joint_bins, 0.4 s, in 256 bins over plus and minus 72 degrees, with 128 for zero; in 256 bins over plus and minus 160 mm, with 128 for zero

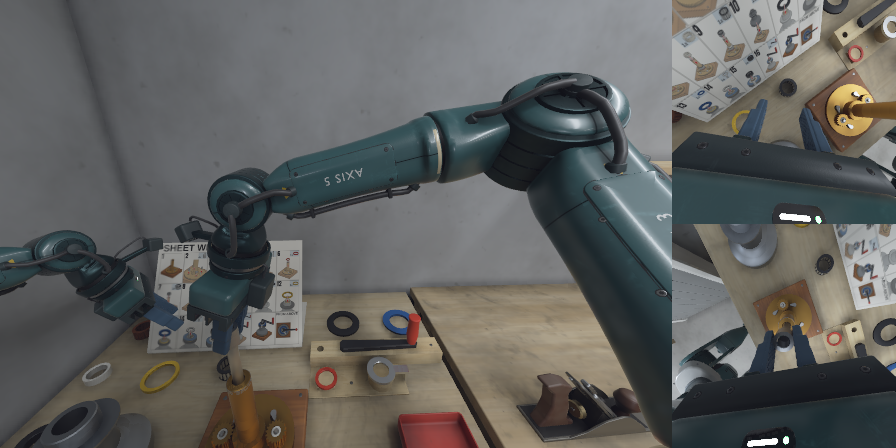R joints 133 13 -113 101 -52 60 9, 403 43 283, 11 24 -96, 90 -43 0, 24. L joints 108 44 -111 82 -59 59 -34, 575 182 207, 21 -45 -87, -90 -44 1, 46. Torso joints 431. Base. Head -18 19. Camera 118 -28 541, 90 -28 -33, -30 -95 0

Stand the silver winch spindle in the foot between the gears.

122 126 122 134 119 117 133 0 128 128 128 128 128 128 128 107 128 128 128 128 128 128
